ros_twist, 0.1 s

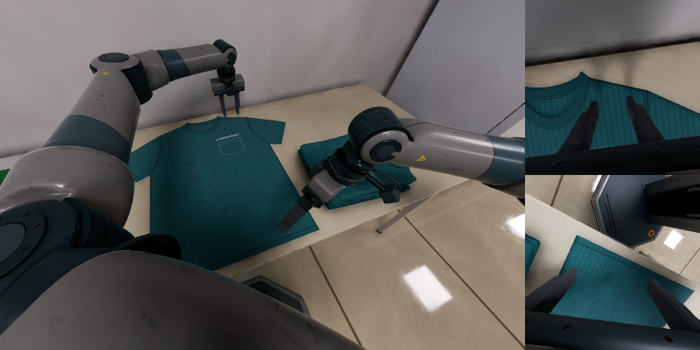R 355 33 122, -19 26 -95, -88 38 28, 128. L 753 491 57, 12 12 -99, 72 -70 0, 51. Base. Head 25 52. Camera 124 34 557, 55 26 -79, 42 -91 0

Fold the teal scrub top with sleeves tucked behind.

right_twist: {linear: {x: -0.047, y: 0.041, z: -0.030}, angular: {x: -0.35, y: -0.10, z: -0.31}}
right_gripper: {position: 0.128}
left_twist: {linear: {x: 0.000, y: 0.000, z: 0.000}, angular: {x: 0.00, y: 0.00, z: 0.00}}
left_gripper: {position: 0.051}
cmd_vel: {linear: {x: 0.000, y: 0.000}, angular: {z: 0.00}}
head: {pan: 0.00, tilt: 0.00}
